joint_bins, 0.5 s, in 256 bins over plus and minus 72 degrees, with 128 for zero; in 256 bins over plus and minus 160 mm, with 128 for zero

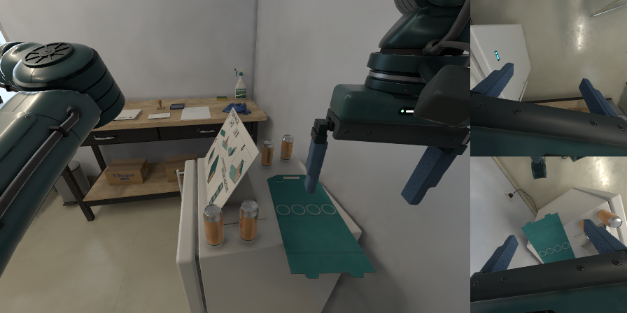R joints 132 36 -95 110 -51 97 -104, 335 -110 357, 0 0 -100, 0 100 0, 110. L joints 114 1 88 80 66 95 98, 390 546 295, 0 0 -100, 0 100 0, 110. Torso joints 415. Base. Head 10 31. Camera 118 15 517, 85 15 -51, 17 -99 0

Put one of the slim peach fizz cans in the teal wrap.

128 128 128 128 128 128 128 255 128 128 128 128 128 128 128 255 128 164 141 158 128 128
